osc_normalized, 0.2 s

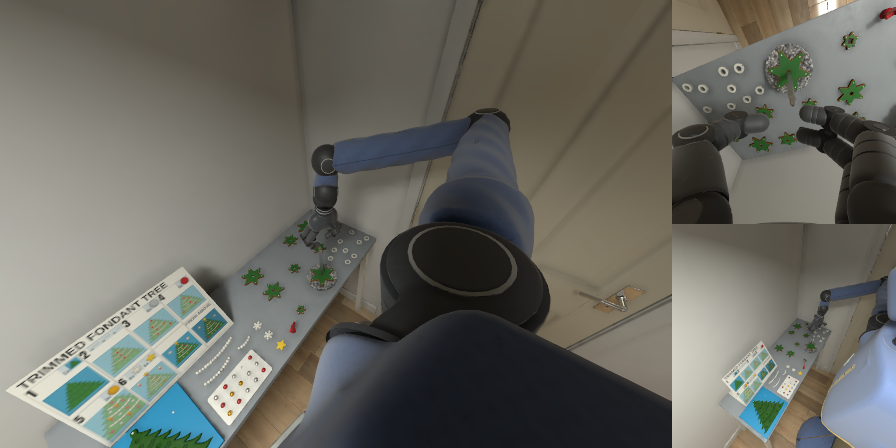R 497 -545 246, 17 -6 -98, 36 93 0, 33, tips 0 -29 159, 15 27 160, -15 27 160. Base. Head -55 43. Camera 102 -78 898, 42 -60 -68, -82 -57 0

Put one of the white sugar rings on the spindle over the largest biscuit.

[-0.076, -0.169, -0.026, 0.001, 0.002, -0.187, 0.66, 0.000, 0.003, 0.000, 0.000, -0.002, 0.000, 0.000, -0.002, 0.000, 0.000, 0.000, 0.000, 0.000, 0.000]
